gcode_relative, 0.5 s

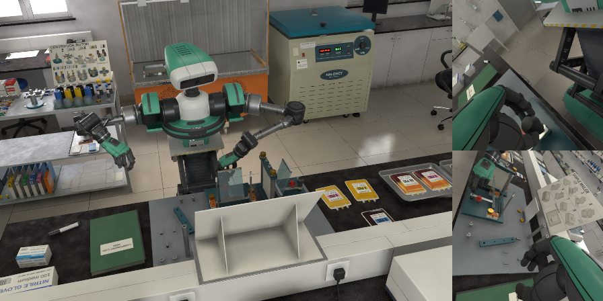R 429 -337 314, 0 0 -100, 50 86 0, 27, tips 15 26 124, 24 67 125, 7 67 125, -10 40 66, -21 39 59. L 320 104 119, -2 -1 -100, 26 97 -1, 23, tips 15 -28 124, 24 -66 126, 5 -66 125, -10 -43 56, -22 -41 51. Base. Camera 1816 -171 1187, -84 15 -52, 21 98 -4

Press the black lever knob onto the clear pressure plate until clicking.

T1 G91 G1 X0.0 Y0.0 Z0.0 A0.0 B0.0 C0.0 S26.3
T2 G91 G1 X0.5 Y-0.1 Z-7.2 A-0.1 B0.4 C0.0 S8.1
T2 M100 (thumb) -0.9 1.3 0.9
